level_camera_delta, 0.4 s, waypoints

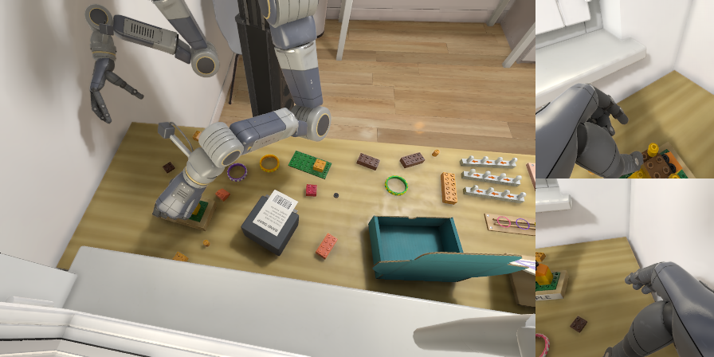R -473 570 590, 44 82 -37, -65 0 -76, 96, tips 15 -12 123, 21 106 124, 4 106 125, -13 107 122, -28 104 102. L -286 585 279, -49 83 26, 47 0 89, 25, tips 15 -19 125, 15 -75 126, 6 -44 74, -10 -41 65, -21 -40 59. Base. Camera 1521, -6 87 50, 100 7 0

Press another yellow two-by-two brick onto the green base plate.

R500500500500500500500 L497530475498444490501t500500500i500500500m500500499r500500500l500500499 B500500500
